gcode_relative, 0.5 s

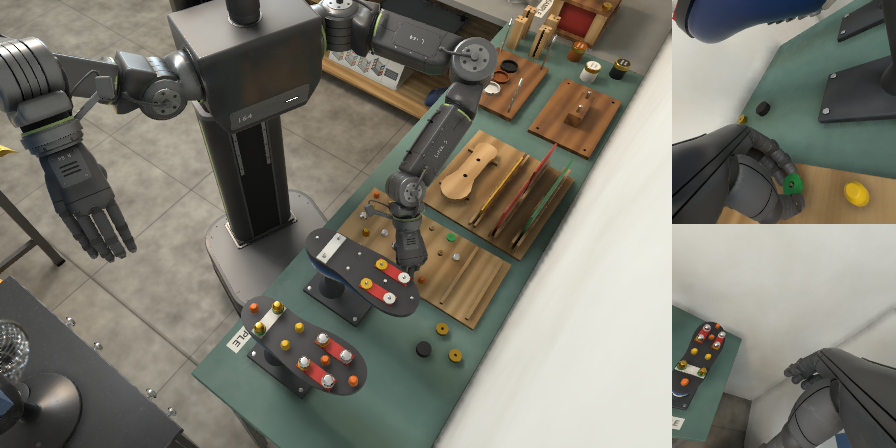R 434 -368 476, 0 0 -100, 100 0 0, 81, tips 13 -10 103, 18 89 104, 3 90 105, -11 90 102, -24 88 86. L 520 108 24, 0 0 -100, -94 34 0, 16, tips 13 -23 104, 20 -53 105, 5 -51 105, -8 -34 53, -18 -33 48. Base. Camera 891 -315 1015, -47 30 -83, 52 85 2

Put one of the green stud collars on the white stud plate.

T2 G91 G1 X0.2 Y-1.0 Z44.3 A0.2 B-0.4 C0.5 S1.2
